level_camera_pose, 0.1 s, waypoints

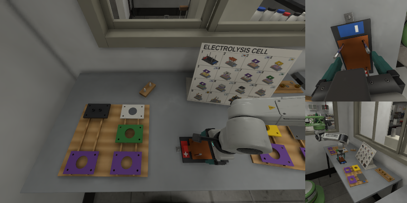R 233 488 64, 0 100 1, 1 1 -100, 94. Base. Camera 529, 0 85 52, 100 0 0
R558622266500600501501501400094 B500500500

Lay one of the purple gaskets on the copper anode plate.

R558608266501600500501500400094 B500499500
